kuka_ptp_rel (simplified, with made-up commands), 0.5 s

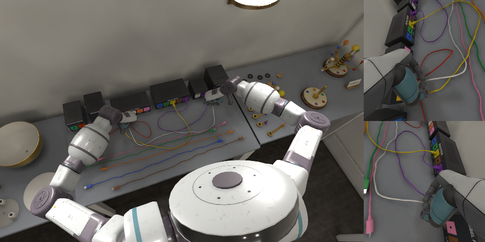R joints 71 61 -71 91 83 -52 -37, 687 -379 51, -1 -23 -97, 51 84 -20, 0, tips 24 48 132, 27 68 135, 8 54 87. L joints 63 44 -59 97 63 -65 -22, 688 177 52, 1 23 -97, -45 87 20, 0, tips 24 -48 133, 27 -69 135, 9 -54 87. Torso joints 519. Base. Camera 52 148 1269, 42 -21 -88, -33 -94 7

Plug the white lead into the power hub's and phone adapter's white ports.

R: PTP_REL {A1 2.99, A2 -8.04, A3 0.01, A4 -8.29, A5 5.80, A6 -9.50, A7 -20.53}
L: PTP_REL {A1 4.83, A2 -6.70, A3 -2.39, A4 -10.02, A5 8.10, A6 -4.77, A7 -19.77}
